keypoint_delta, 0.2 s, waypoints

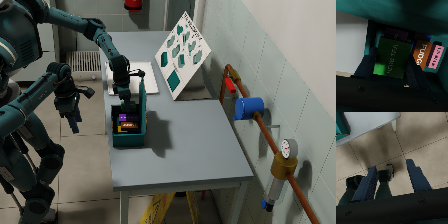R -241 923 1115, 21 98 0, 1 0 -100, 50. L -88 1074 1442, 20 98 3, 13 0 -99, 48. Base. Camera 1948, 5 60 80, 100 -7 0

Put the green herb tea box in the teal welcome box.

R500500500 L501500495500500505502500495
